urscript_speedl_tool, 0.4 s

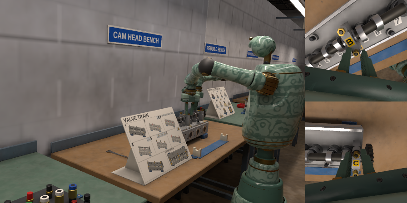R 323 341 1908, 0 100 0, 34 0 94, 22. L 252 341 1714, 0 100 0, 98 0 18, 22. Base. Camera 534, 1 16 99, 100 -6 0

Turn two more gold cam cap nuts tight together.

speedl(in_tool([0.000, 0.001, 0.000, 0.00, -0.01, -2.20]), a=5) # right
rq_move(203) # right
speedl(in_tool([-0.001, -0.002, 0.002, -0.01, -0.01, -2.19]), a=5) # left
rq_move(203) # left
set_base([0.000, 0.000, 0.000])
